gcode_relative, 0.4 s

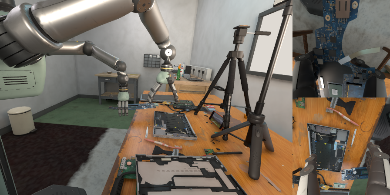R 603 -306 947, -1 1 -100, -86 51 1, 126, tips 0 -76 145, 23 74 147, 0 74 146, -23 74 147. L 546 -8 783, -1 -10 -100, 61 79 -9, 52, tips 0 33 141, 23 -40 145, 0 -37 144, -23 -36 144. Camera 90 -750 1148, 63 72 -28, 76 -65 5

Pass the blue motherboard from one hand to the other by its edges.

T1 G91 G1 X12.2 Y30.7 Z-3.6 A1.2 B0.9 C15.2 S126.1
T2 G91 G1 X3.6 Y4.6 Z29.0 A-1.3 B0.1 C-7.9 S37.2
